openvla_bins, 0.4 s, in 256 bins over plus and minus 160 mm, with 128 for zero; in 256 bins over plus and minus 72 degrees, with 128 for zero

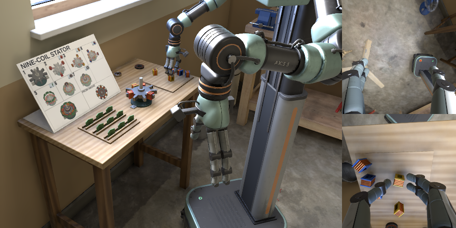R 11 -216 1751, -3 84 55, -53 45 -72, 32, tips 0 -25 145, 12 24 147, -12 24 146. L 75 84 718, -3 84 55, -29 -53 80, 126, tips 0 75 145, 12 -74 147, -12 -74 147. Base. Camera 835, 4 -84 -54

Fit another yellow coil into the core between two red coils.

127 139 135 128 127 127 40 128 134 128 128 122 128 128 123 128 128 128 128 128 128 128 255 128 128 128 128 128 128 128 128 128 128 128 128
